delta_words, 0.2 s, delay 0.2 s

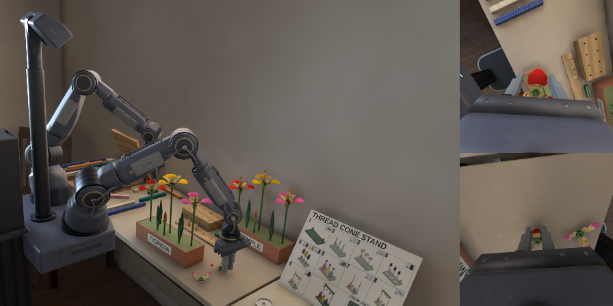R 63 891 1391, 0 100 0, -73 0 -69, 19. L -285 680 1688, -5 98 21, 96 -1 29, 53. Base. Camera 925, 2 30 95, 100 -8 0

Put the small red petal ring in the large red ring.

R right 4 up 55 away 46 ccw 3 close 4 L left 33 up 33 near 2 tipnear 2 cw 1 close 3 B500500500
